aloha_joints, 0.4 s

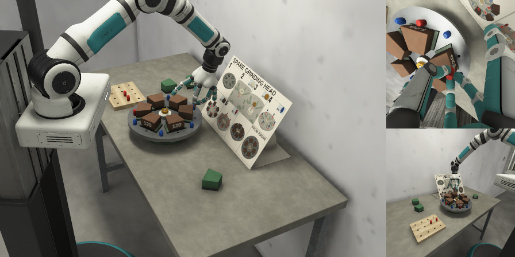R joints -42 55 80 14 59 106, 453 421 163, -30 0 -95, 28 -95 -9, 10, tips 0 -12 146, 91 -29 145, 7 10 146, -8 11 146, -89 -29 145. Torso joints 822. Base. Camera 489 -1057 1082, -3 81 -58, 100 4 2
[-0.730, 0.959, 1.389, 0.241, 1.034, 1.848, 0.06, 0.000, -0.012, 0.146, 0.091, -0.029, 0.145, 0.007, 0.010, 0.146, -0.008, 0.011, 0.146, -0.089, -0.029, 0.145, 0.822, 0.000, 0.000, 0.000]

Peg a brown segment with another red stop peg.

[-0.725, 1.027, 1.363, 0.237, 0.988, 1.843, 0.00, 0.000, -0.005, 0.142, 0.091, -0.030, 0.145, 0.003, 0.004, 0.143, -0.003, 0.005, 0.142, -0.089, -0.029, 0.146, 0.822, 0.000, 0.000, 0.000]
